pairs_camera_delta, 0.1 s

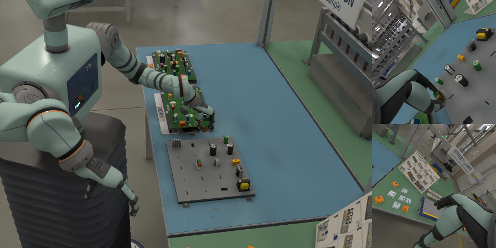R -148 154 817, -4 80 60, 96 19 -19, 81, tips 13 -10 103, 18 89 104, 3 90 105. L 72 11 1580, -4 80 60, -98 7 -16, 11, tips 13 -22 105, 12 -55 106, 6 -37 55. Base. Camera 1040, 4 -80 -60

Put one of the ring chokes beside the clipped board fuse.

R: position x=+0 y=+0 z=+0 rotation rx=-0.1 ry=+0.0 rz=+0.0 | L: position x=-16 y=-36 z=+48 rotation rx=+0.3 ry=-0.2 rz=+0.1 grip=-11 thumb thumb_x=+0 thumb_y=-6 thumb_z=-1 index index_x=+1 index_y=+6 index_z=-1 middle middle_x=+0 middle_y=+0 middle_z=+0 | base forward=+0 left=+0 turn_left=+0.0
